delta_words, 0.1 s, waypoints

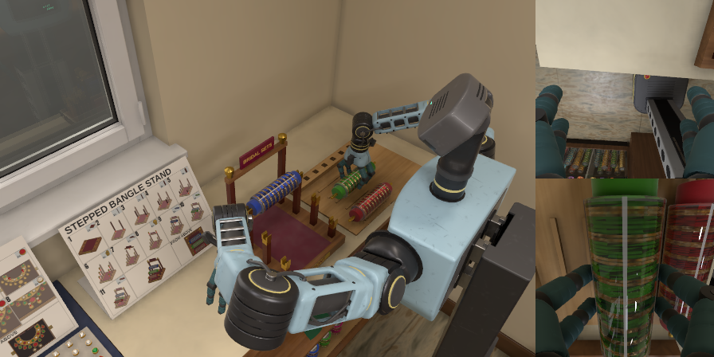R 298 1079 1213, 0 100 0, 72 0 -69, 53, tips 19 -34 130, 19 35 131, -19 35 131, -19 -34 131. L -76 918 656, 0 100 0, 64 0 77, 112, tips 19 66 131, 19 -66 131, -19 -66 131, -19 66 131. Base. Camera 1174, 0 66 75, 100 0 0

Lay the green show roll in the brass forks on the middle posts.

R up 63 near 1 tipaway 0 close 15t500518496i500467490m500467490r500532490 L right 0 tipaway 0 B500500499
